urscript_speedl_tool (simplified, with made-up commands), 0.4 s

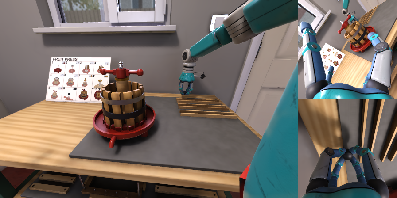R 222 248 654, -1 100 0, -82 -1 -58, 16, tips 0 -14 122, 15 0 123, 0 16 122, -14 0 123. L -282 82 163, 59 13 80, 80 8 -60, 120, tips 0 67 123, 93 0 112, 0 -66 123, -93 0 112. Base. Head -46 24. Camera 298, 0 41 91, 100 0 0

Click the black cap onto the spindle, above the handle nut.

right: speedl(in_tool([0.020, 0.166, -0.177, -0.01, 0.02, 0.00]), a=5)
right: rq_move(253)
right: set_thumb([0.000, 0.000, 0.000])
right: set_index([0.000, 0.000, 0.000])
right: set_middle([0.000, 0.000, 0.000])
right: set_ring([0.000, 0.000, 0.000])
left: speedl(in_tool([0.000, 0.000, 0.000, 0.00, 0.00, 0.00]), a=5)
left: rq_move(13)
left: set_thumb([0.000, 0.000, 0.000])
left: set_index([0.000, 0.000, 0.000])
left: set_middle([0.000, 0.000, 0.000])
left: set_ring([0.000, 0.000, 0.000])
set_base([0.000, 0.000, 0.000])
set_head([0.00, 0.00])
